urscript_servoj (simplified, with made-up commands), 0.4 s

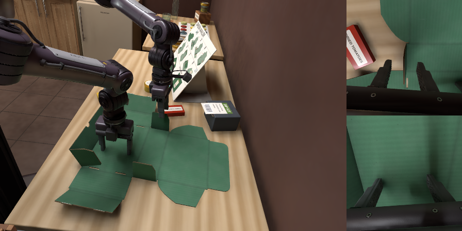R joints 70 9 -110 68 -62 -10 59, 466 -32 15, 0 0 -100, 100 1 0, 80. L joints 69 17 -84 54 -71 -19 114, 601 123 94, 12 0 -99, -13 -99 -2, 45. Torso joints 861. Base. Camera 664 -585 608, -3 80 -60, 99 11 11
right: servoj([1.2283, 0.1638, -1.9145, 1.1860, -1.0794, -0.1739, 1.0315])
right: rq_move(70)
left: servoj([1.2079, 0.3042, -1.4721, 0.9368, -1.2393, -0.3352, 1.9938])
left: rq_move(150)
set_torso([0.861])
set_base([0.000, 0.000, 0.0000])

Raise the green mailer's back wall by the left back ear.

right: servoj([1.2089, 0.1552, -1.9253, 1.1627, -1.0570, -0.1774, 1.0240])
right: rq_move(69)
left: servoj([1.1833, 0.2129, -1.4734, 0.7401, -1.2075, -0.3010, 1.9736])
set_torso([0.860])
set_base([0.000, 0.000, -0.0004])
